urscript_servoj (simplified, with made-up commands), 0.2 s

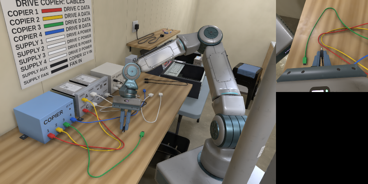R joints 28 50 83 121 -27 55 -75, 329 278 45, -37 28 -89, 61 80 0, 10. Torso joints 580. Base. Camera -249 564 548, 76 -45 -47, -48 -88 6
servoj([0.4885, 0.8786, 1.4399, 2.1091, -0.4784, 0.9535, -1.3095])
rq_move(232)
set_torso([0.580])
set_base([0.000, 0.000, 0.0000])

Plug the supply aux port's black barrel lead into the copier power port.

servoj([0.5536, 0.8041, 1.4898, 2.1297, -0.4124, 0.9036, -1.2066])
rq_move(255)
set_base([0.000, 0.000, 0.0005])
